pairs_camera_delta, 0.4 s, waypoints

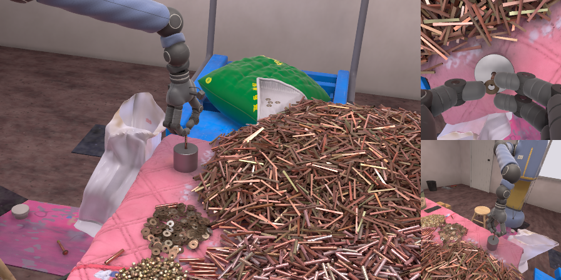R -77 -30 1882, 9 86 50, -61 44 -66, 9, tips 0 -18 158, 15 13 160, -15 15 160. Camera 1023, 4 -87 -48

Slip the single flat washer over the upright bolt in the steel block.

position x=+1 y=+7 z=+3 rotation rx=-0.1 ry=+0.1 rz=-0.2 grip=-9 thumb thumb_x=+0 thumb_y=+3 thumb_z=-2 index index_x=+0 index_y=-3 index_z=-1 middle middle_x=+0 middle_y=-2 middle_z=-1
